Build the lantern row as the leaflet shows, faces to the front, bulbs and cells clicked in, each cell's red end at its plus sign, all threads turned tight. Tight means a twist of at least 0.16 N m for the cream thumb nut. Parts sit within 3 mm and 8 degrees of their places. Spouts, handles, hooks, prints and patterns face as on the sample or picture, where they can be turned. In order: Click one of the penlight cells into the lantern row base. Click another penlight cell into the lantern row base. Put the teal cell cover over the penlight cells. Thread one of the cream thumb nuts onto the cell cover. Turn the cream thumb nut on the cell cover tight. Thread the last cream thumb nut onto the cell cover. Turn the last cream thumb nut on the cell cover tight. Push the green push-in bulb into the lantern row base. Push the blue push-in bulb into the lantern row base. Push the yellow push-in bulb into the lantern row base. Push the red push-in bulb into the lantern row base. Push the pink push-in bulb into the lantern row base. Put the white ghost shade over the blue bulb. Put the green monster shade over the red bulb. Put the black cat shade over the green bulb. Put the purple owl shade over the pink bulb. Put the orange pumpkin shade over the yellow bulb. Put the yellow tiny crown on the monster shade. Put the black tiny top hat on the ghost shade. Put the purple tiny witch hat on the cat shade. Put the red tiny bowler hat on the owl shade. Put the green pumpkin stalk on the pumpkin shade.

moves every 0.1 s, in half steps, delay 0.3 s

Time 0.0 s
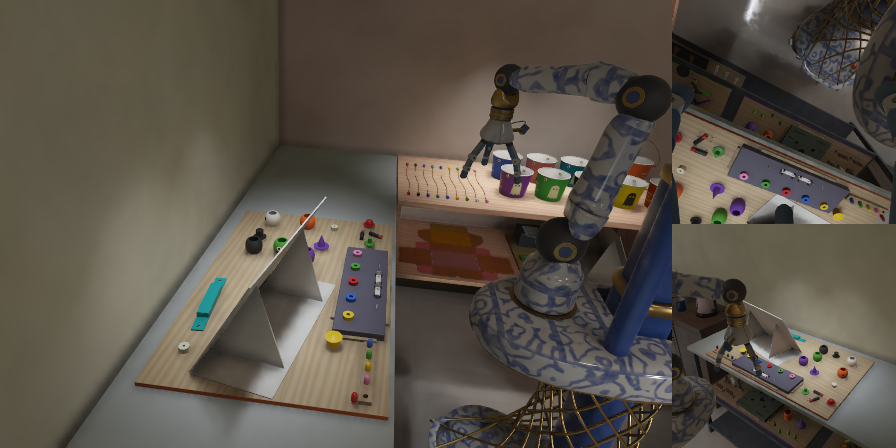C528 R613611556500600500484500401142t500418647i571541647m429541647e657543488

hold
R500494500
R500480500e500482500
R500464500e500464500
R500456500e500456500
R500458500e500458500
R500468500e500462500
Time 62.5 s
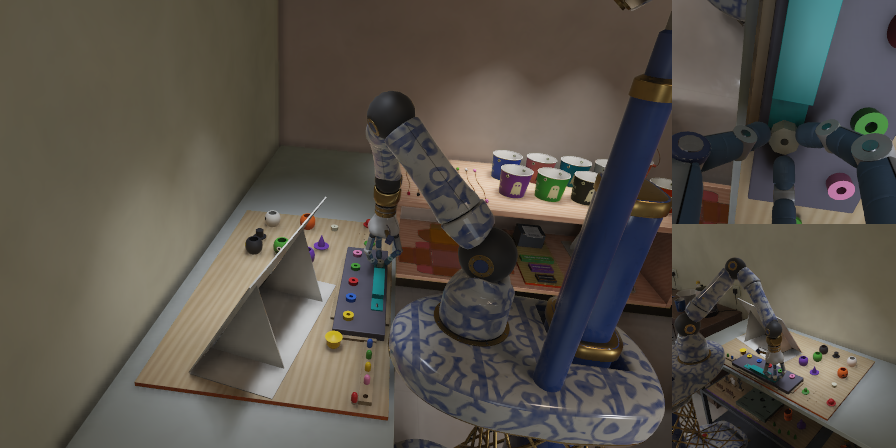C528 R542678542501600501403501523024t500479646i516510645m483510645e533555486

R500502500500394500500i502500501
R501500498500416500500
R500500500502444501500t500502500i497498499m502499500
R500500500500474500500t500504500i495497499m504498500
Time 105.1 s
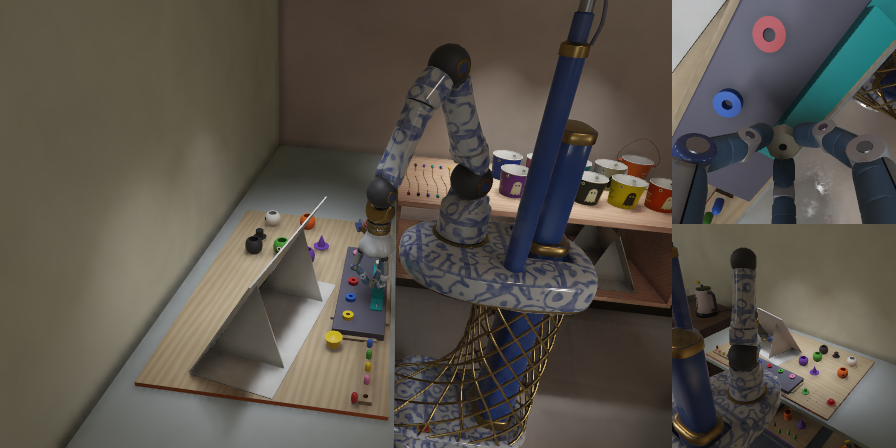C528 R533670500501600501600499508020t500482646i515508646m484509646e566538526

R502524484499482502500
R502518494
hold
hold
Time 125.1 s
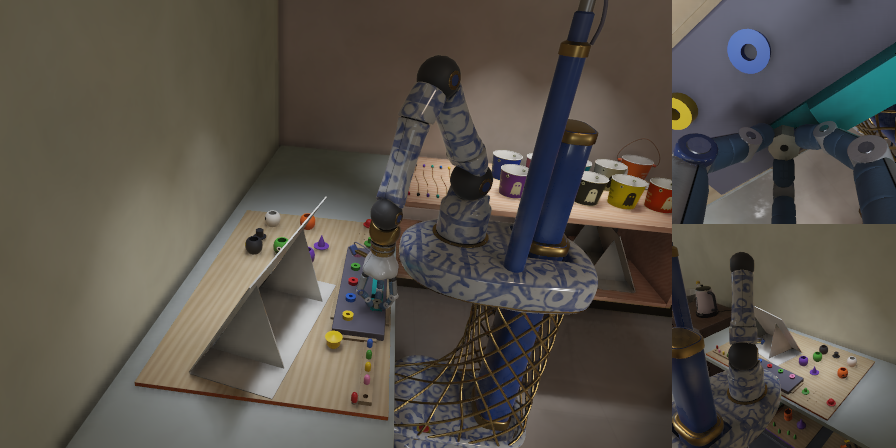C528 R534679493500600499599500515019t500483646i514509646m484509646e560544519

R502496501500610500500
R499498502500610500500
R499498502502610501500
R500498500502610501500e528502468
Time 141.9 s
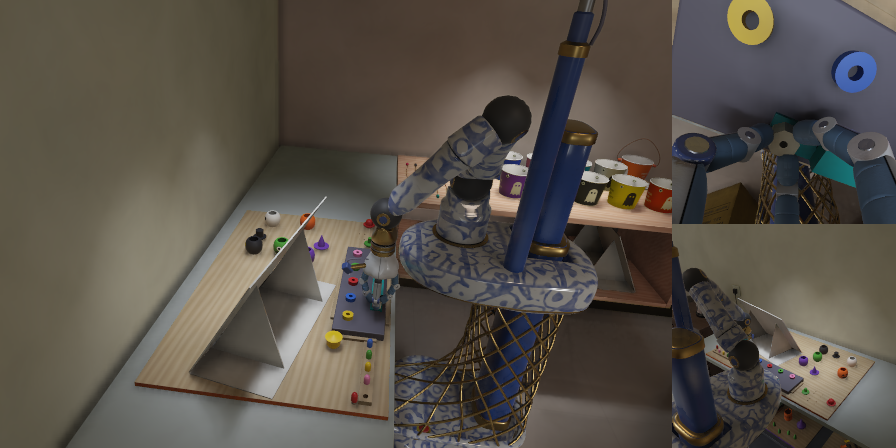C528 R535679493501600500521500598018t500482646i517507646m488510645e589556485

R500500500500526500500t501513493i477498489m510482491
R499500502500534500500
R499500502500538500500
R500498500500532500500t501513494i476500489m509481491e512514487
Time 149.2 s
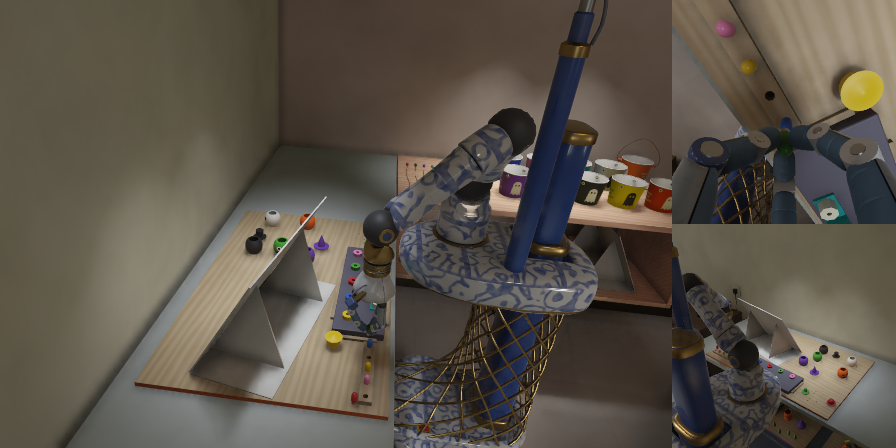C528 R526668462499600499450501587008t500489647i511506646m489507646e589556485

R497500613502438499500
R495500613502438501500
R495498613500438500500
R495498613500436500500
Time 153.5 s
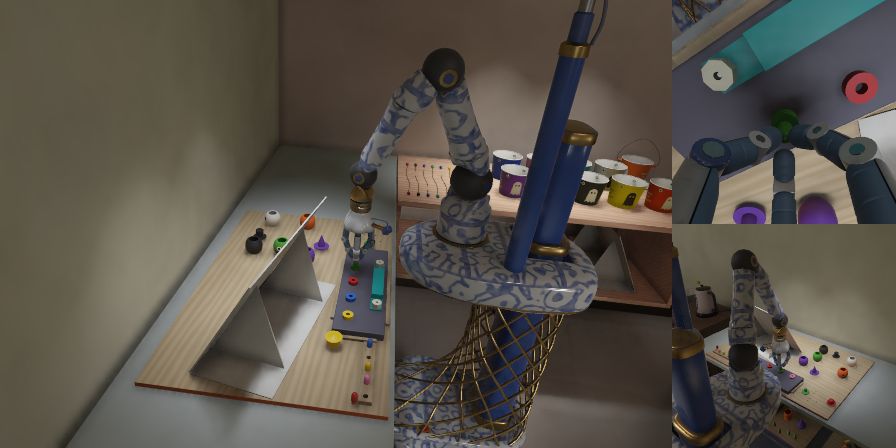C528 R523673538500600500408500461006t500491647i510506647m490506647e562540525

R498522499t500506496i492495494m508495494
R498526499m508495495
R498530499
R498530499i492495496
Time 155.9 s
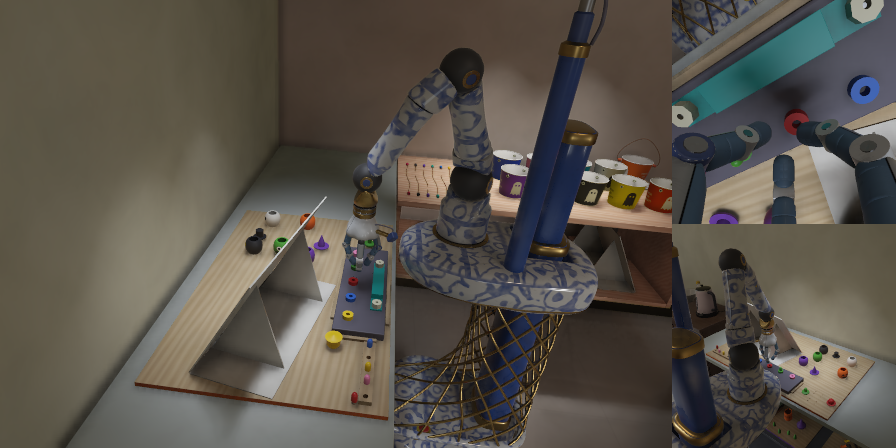C528 R524668518500600501408500461023t500480647i517510647m483510647e571539517

R506500396
R506500396
R506500396
R506500398e518528451
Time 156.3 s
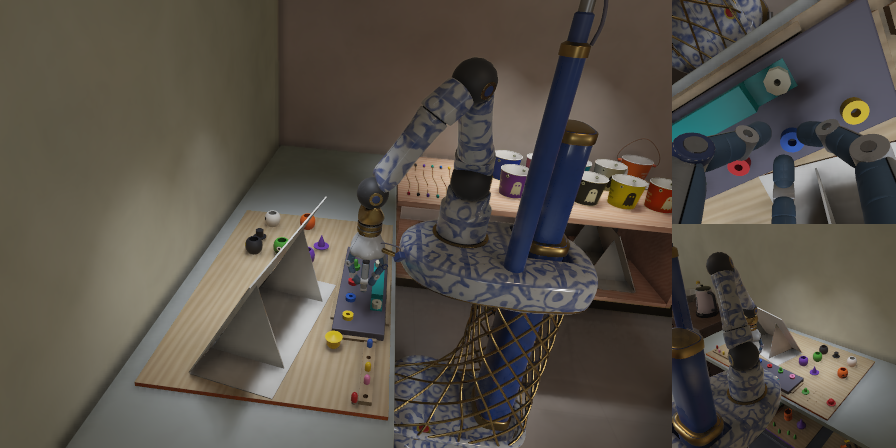C528 R526668494500600501408500461024t500480647i517510647m483510647e576543506

R504502405
R504506418
R502516449
R500524479
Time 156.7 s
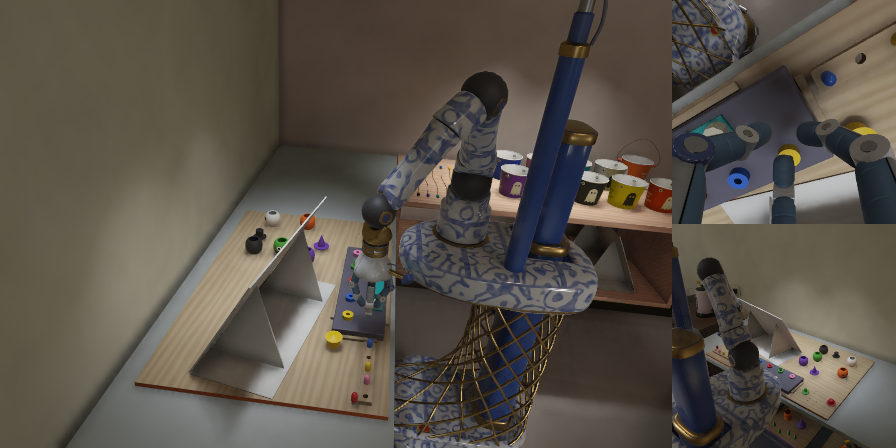C528 R528668469500600500408500461024t500480647i517510647m483510647e581550493

R499518496
R500506500
hold
hold
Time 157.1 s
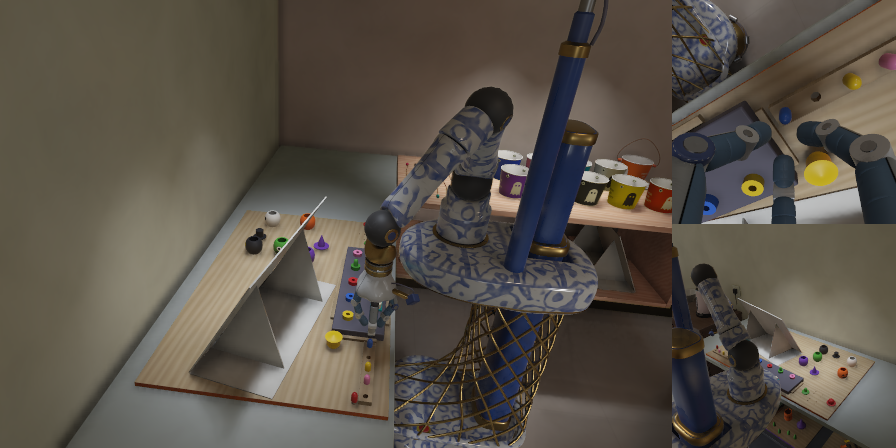C528 R528672459500600500408500461024t500480647i517510647m483510647e580554489

R499516502499500502500
R499534502
R498540499
R500538500
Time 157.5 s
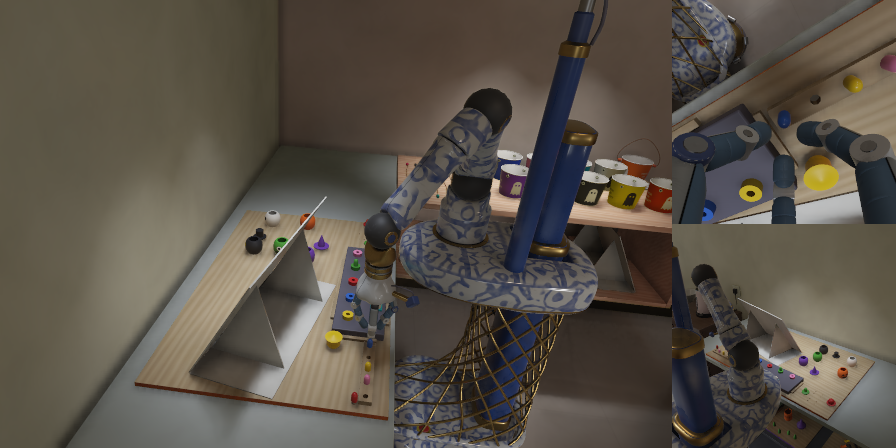C528 R528673459500600500408500461024t500480647i517510647m483510647e580554489

R500530500
R500518500
R500508500
hold
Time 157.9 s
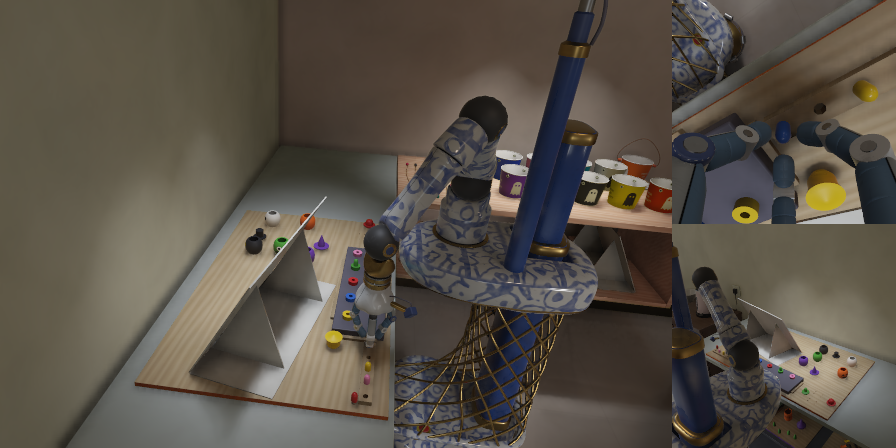C528 R528680459499600500408499461024t500480647i517510647m483510647e577558486

hold
Rt500503500i497498500m503498500
Rt500505500i496497500m505497500
Rt500505500i495497500
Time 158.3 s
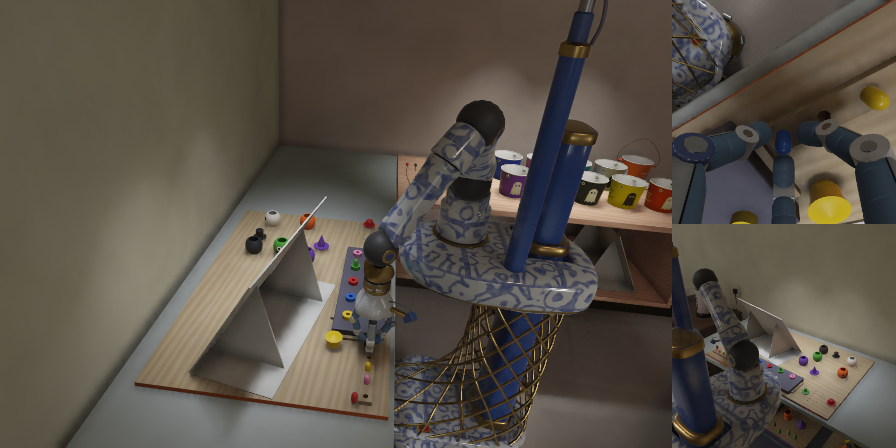C528 R528683459499600500408499461024t500480647i517510647m483510647e576559485

Rt500505500i495497500m505497500
Rt500505500i495497500m505497500
Rt500503500i495497500m503498500
Rt500504497i494496496m507496496
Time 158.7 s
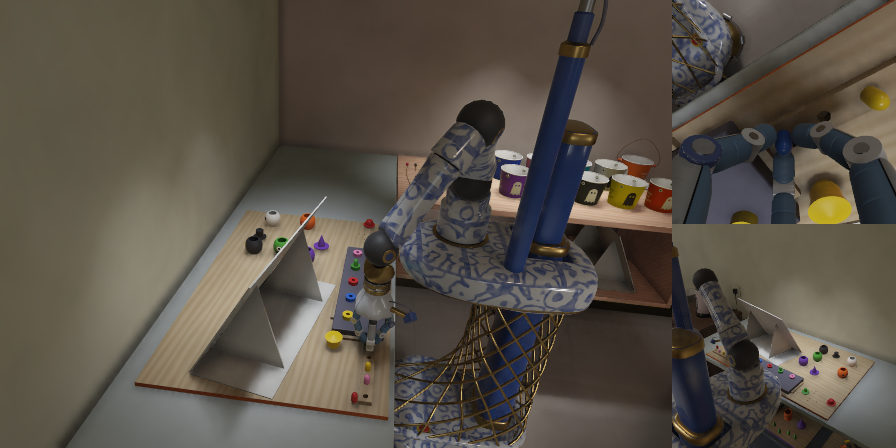C528 R528683459499600500408499461013t500486647i512507647m488507647e576559485

Rt500509495i488493492m513493492
Rt500513492i483490488m518490488
Rt500513493i484491489m516491489
hold
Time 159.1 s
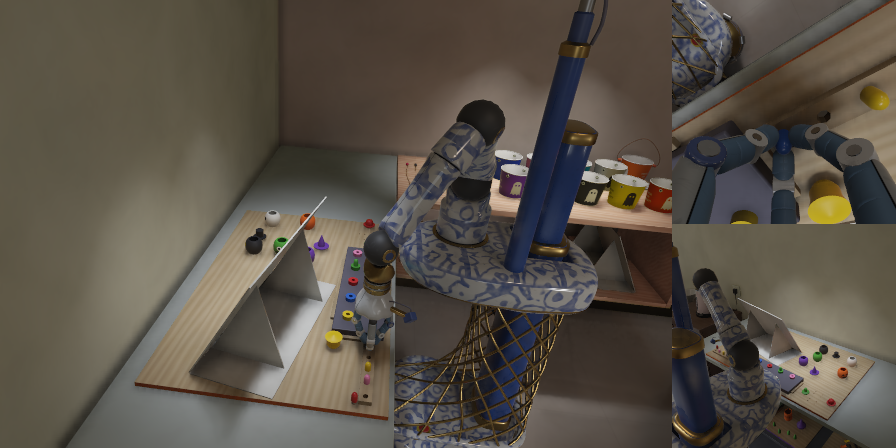C528 R528683459499600500408499461010t500487647i511506647m489506647e576559485

hold
R499484502i485491490
R499464502
R497444510
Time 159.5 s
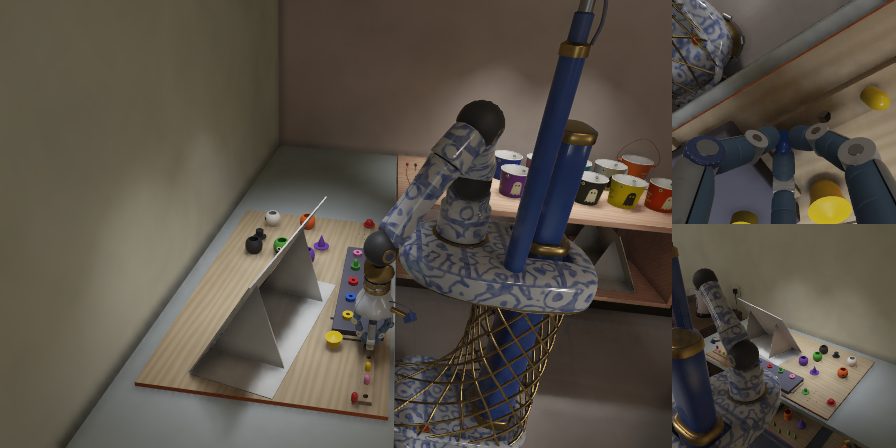C528 R528683459499600500408499461008t500487646i510506646m490506646e576559485

R494436523
R488446551e513462537
R483466576
R479484590
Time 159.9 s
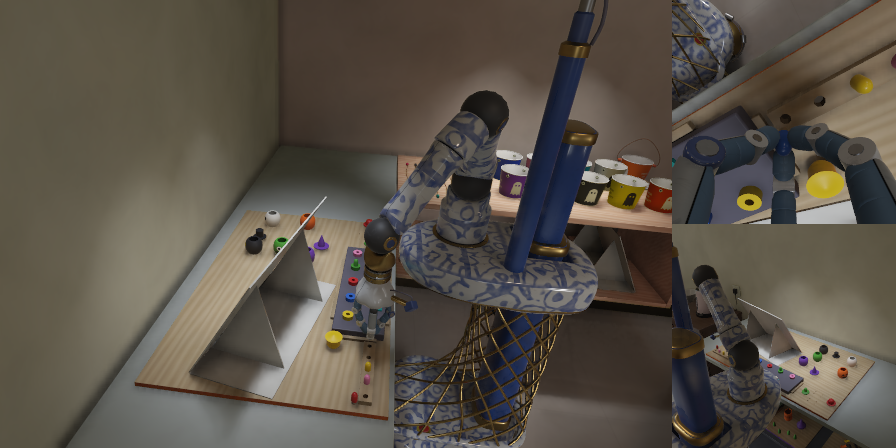C528 R527672462499600499408499461008t500488646i511506646m490506646e579553491

R477496595
R477500595
R478500594
R481502584
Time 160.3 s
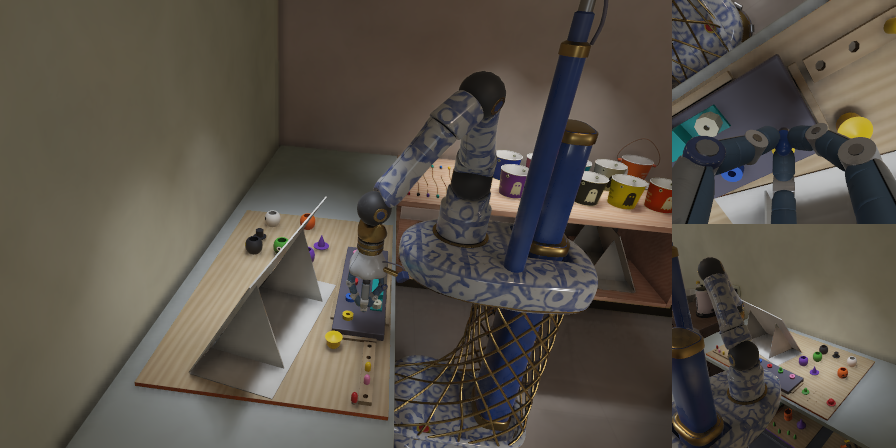C528 R523668480499600499408499461008t500488646i511506646m490506646e577546500

R484508570
R490516543
R495522517
R499516502
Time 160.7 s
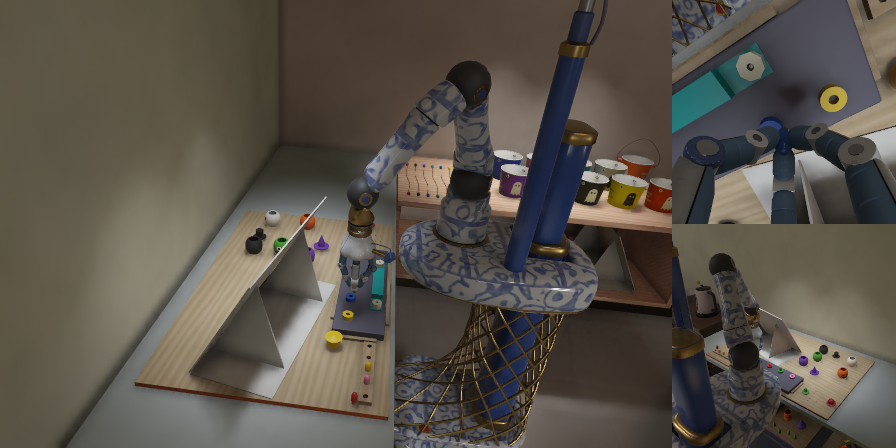C528 R519668497499600499408499461008t500488646i511506646m490506646e572544506

hold
hold
hold
R500510500e498508491
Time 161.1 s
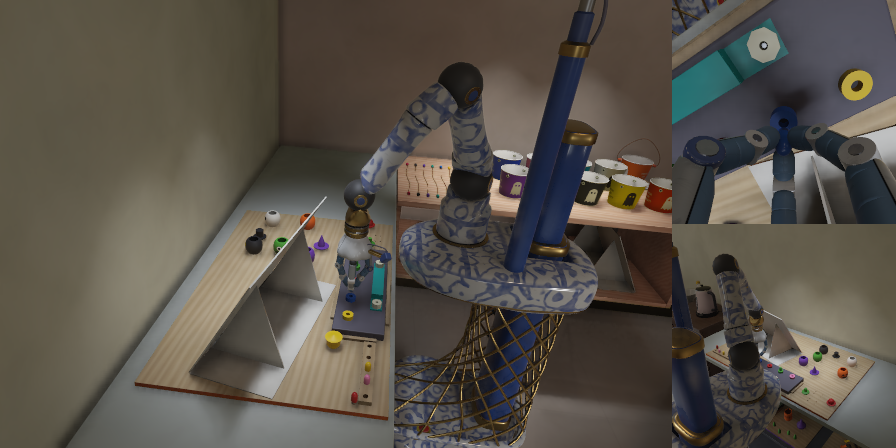C528 R518672500499600500408499461008t500488646i511506646m490506646e568545507

R499518502
R500520500
R500518500
R500514500
R500512500
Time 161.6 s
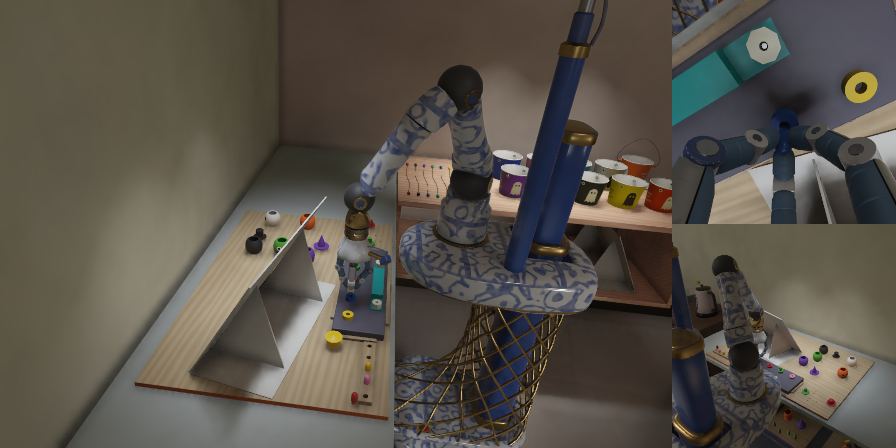C528 R518674500499600500408499461008t500488646i511506646m490506646e567547505

hold
Ri484492491m515490490
hold
hold
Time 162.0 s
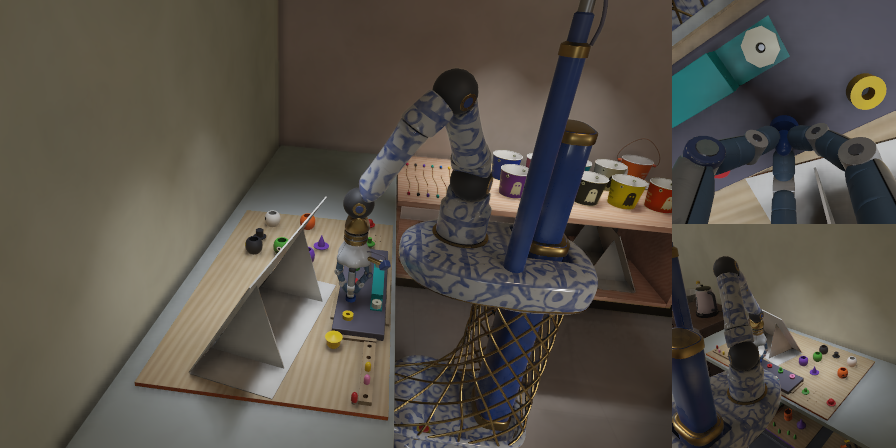C528 R518677500499600500408499461008t500488646i511506646m490506646e565548505

Rt500506497i492495496m508495496
Rt500499500i500499500m501500500
Ri501500500m499500500
Rt500499500i501501500m499501500
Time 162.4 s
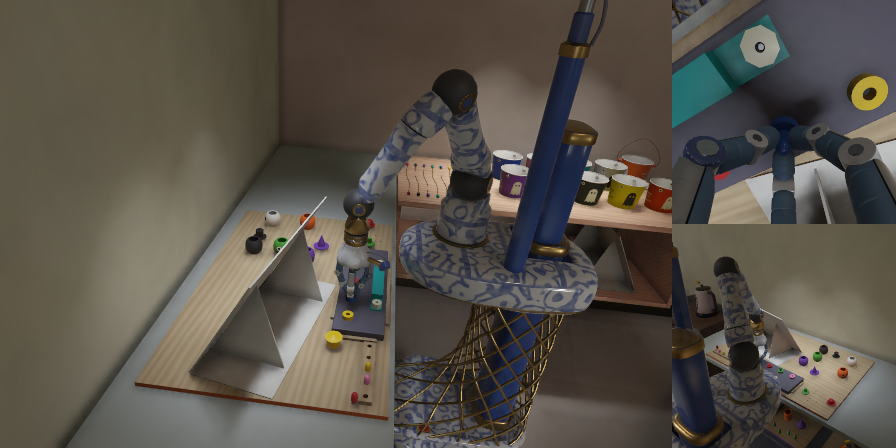C528 R518678500499600500408499461008t500487646i510506646m490506646e565548505

Rt500498499i501501499m498501499
Ri502501499
Rt500498500
Rt500500501m498501500
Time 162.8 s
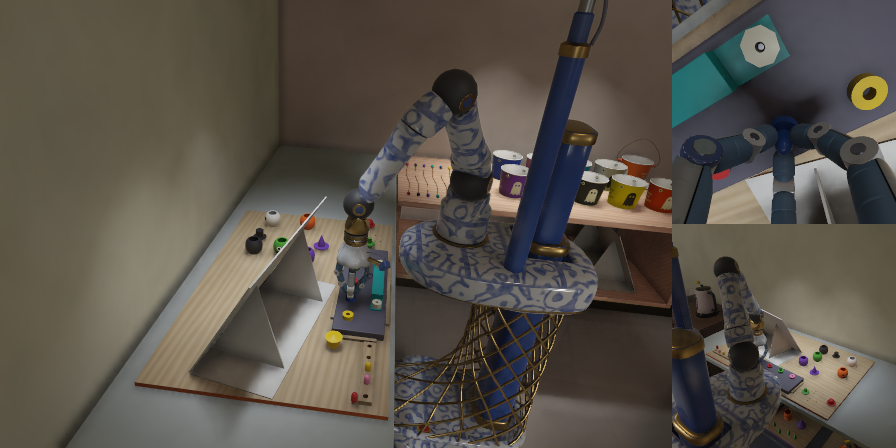C528 R518677500499600500408499461012t500485646i513507647m488507647e565548505

R500496500t500499501i501501501
R500488500
R500482500t500505500i496498500m504498500
R502480501t500505500m504498500
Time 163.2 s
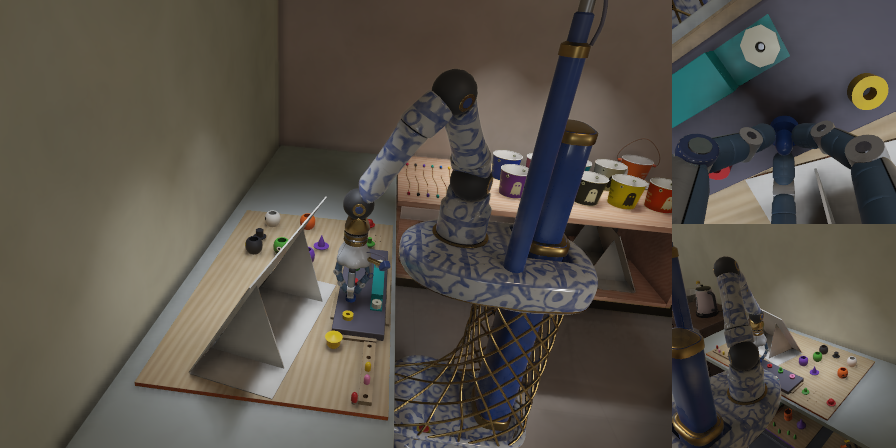C528 R518677500499600500408499461016t500484646i514508646m486508646e565548505

R502486501t500505500i495497500
R500494500t500505500i496498500m504498500
R498502499t500505500i496498500m504498500
R500508500t500505500i495497500m504498500
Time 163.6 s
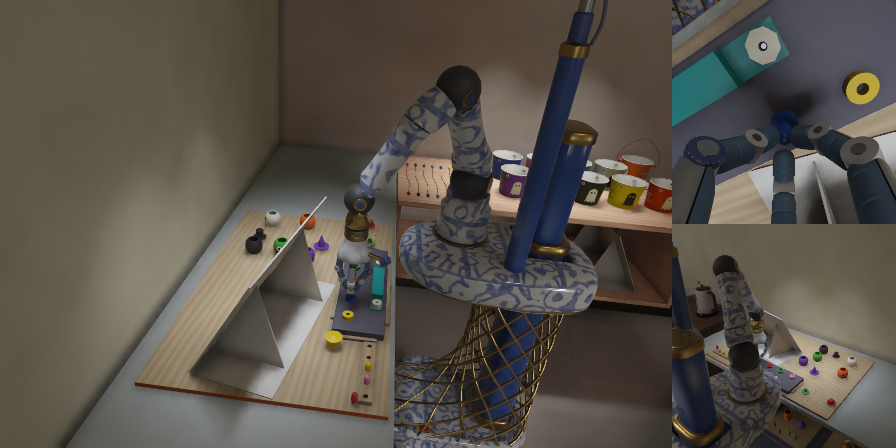C528 R518674501499600500408499461010t500488647i511506646m489506646e567546506

R500514500t500505500m504498500
R500518500t500501499i499499499m501499499
R500524500t500506496i493495495m507496495
R500530500
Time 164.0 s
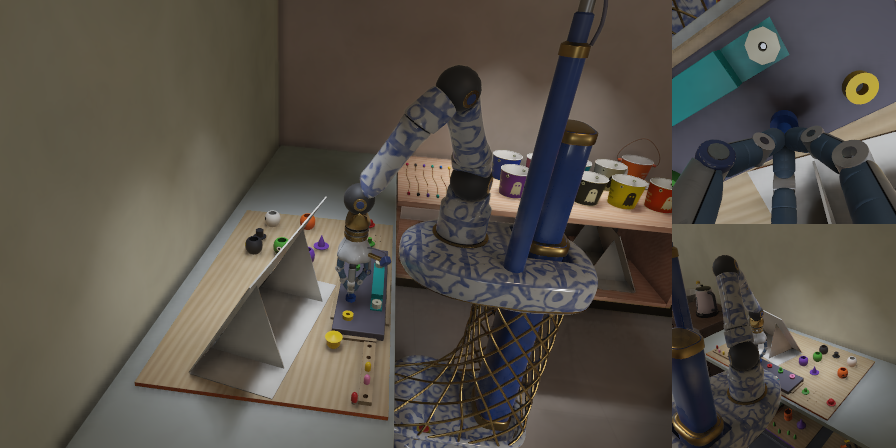C528 R518674500499600500408499461001t500493647i507505647m492505647e567546506

R500530500t500505498m507496497
R499530502
R499526502t500502500i496497499m503498499
R500516500t500500501i500499500m500499500
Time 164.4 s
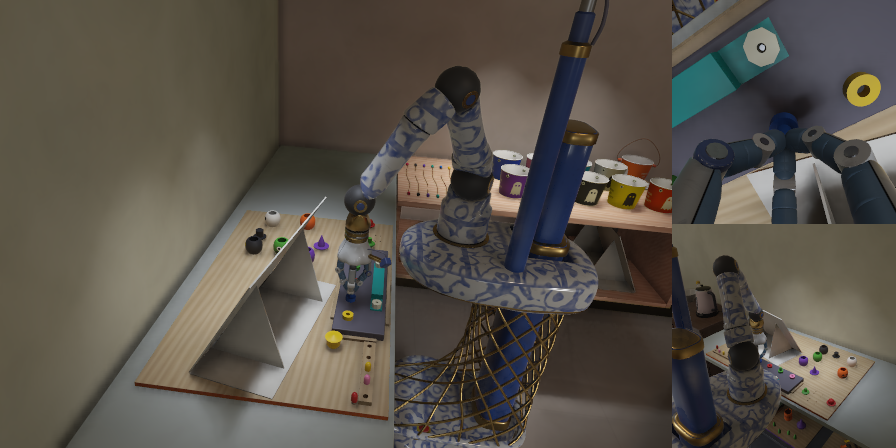C528 R518675500499600499408498461001t500493645i508505646m492505646e566547506

R498504499t500499500i501500500m499500500
R498494499t500498500i502501500m498501500
R500490500t500498500i502501500m498501500
R500492500t500498500
Rt500497500i502501500
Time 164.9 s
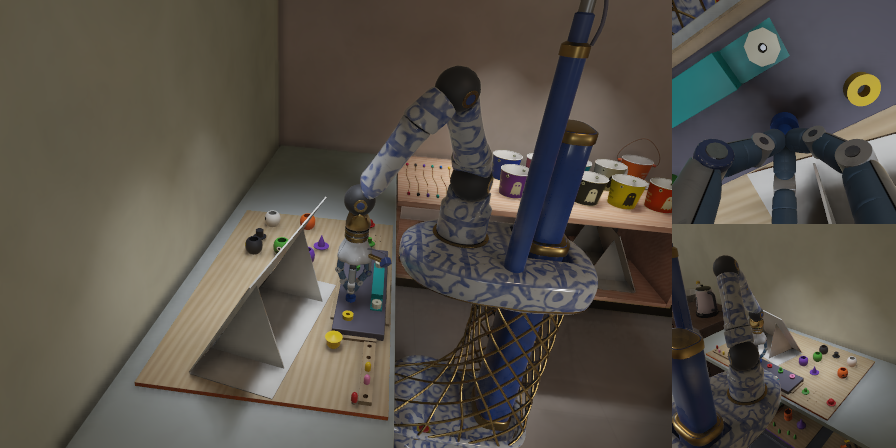C528 R518675500499600499408499461002t500492646i508505646m492505646e567547506

Rt500496500m498501500
Ri502501501
R500490500t500494501i505503501m495503501
R501476496500498500500t500493501i506503501m494503501
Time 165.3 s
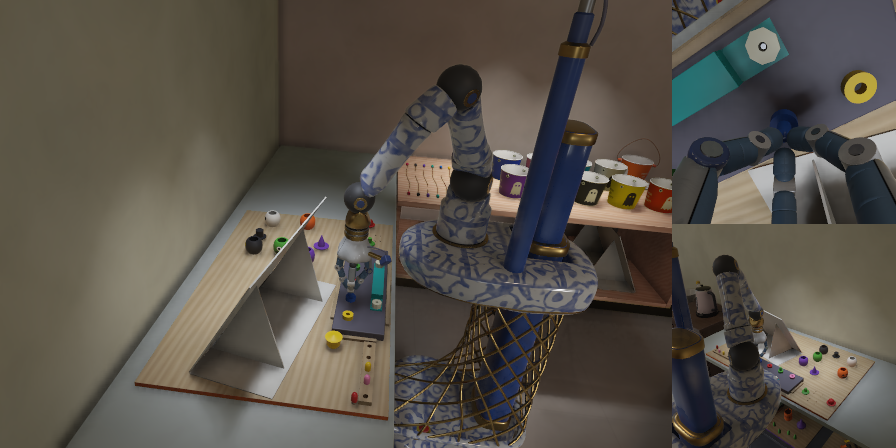C528 R518674500499600500408499461007t500489646i510506646m490506646e568546506

R504472478500492500500
R506482450500486500500e523500484
R508492426500478500500e519508470
R510498411500472500500e516514467
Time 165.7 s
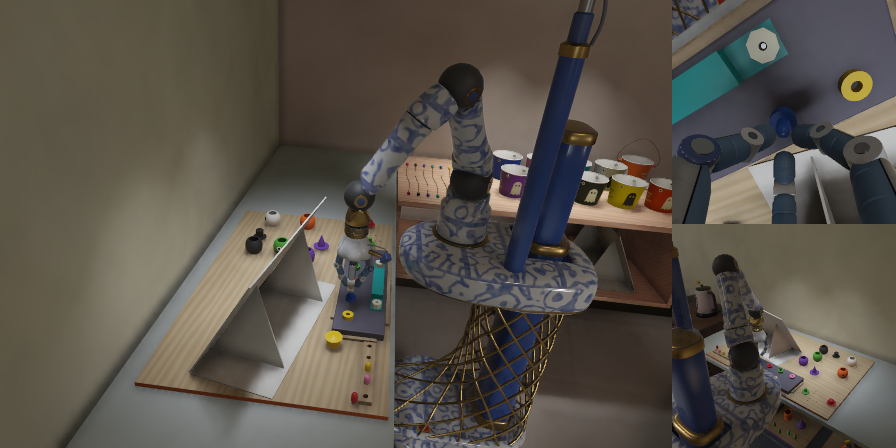C528 R518670500499600500409499460020t500482647i515509647m485509647e570544507

R512500406500470500500e512518466
R511500401500470500500e510520465
R511500401498470499500e508522463
R513500402498470499500e508524465
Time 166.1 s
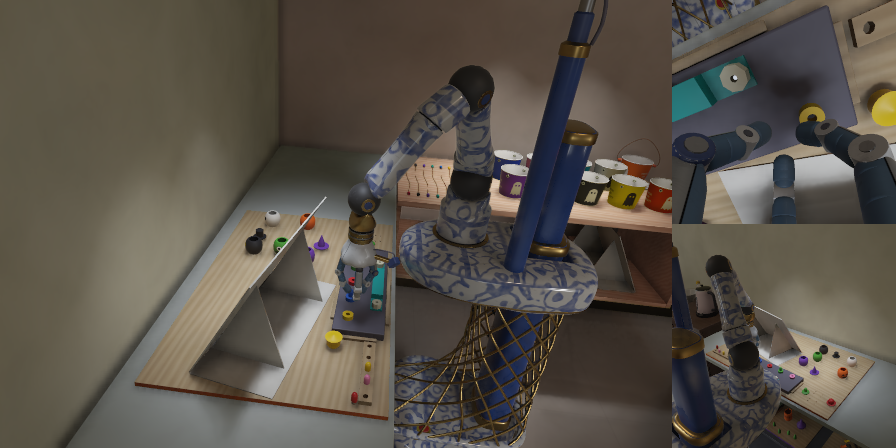C528 R520668485499600500416499446023t500480647i517510647m483510647e574546502

R512500404498472501500
R512500404498472501500
R511502410498472499500
R509504424500476500500
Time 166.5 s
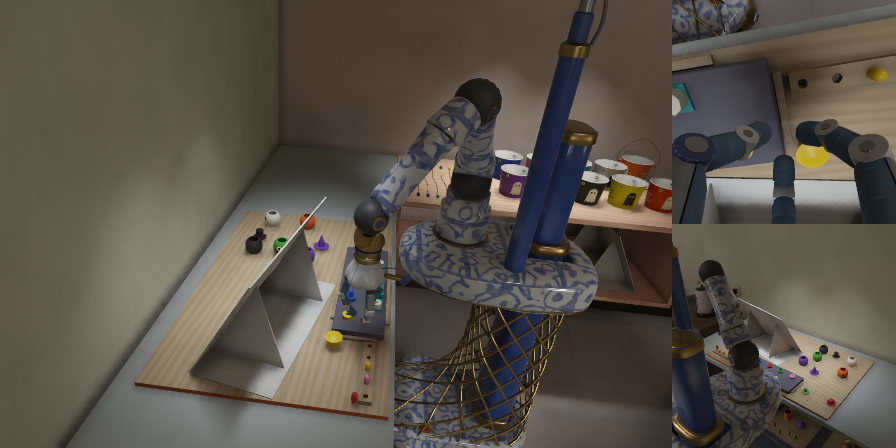C528 R523668464499600500430500429023t500480647i517510647m483510647e576551494

R505512445498484499500
R502520471498492499500
R500520492
hold
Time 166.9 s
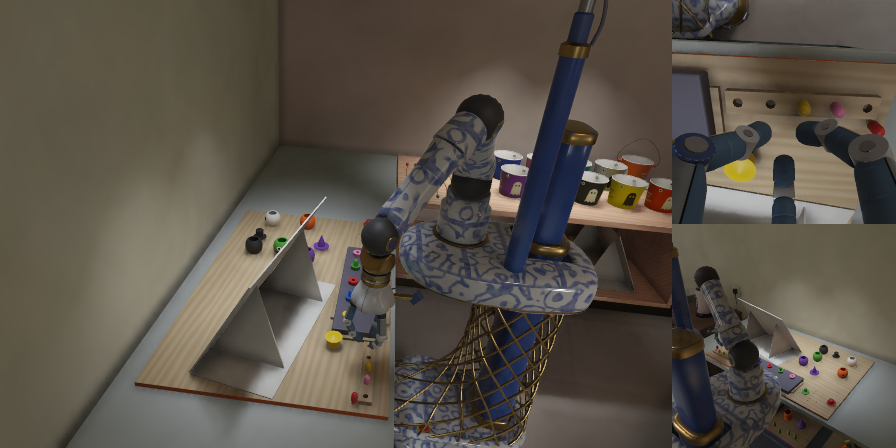C528 R525669443499600500447500415023t500480647i517510647m483510647e576559486

hold
hold
R500518500
R500534500499500502500
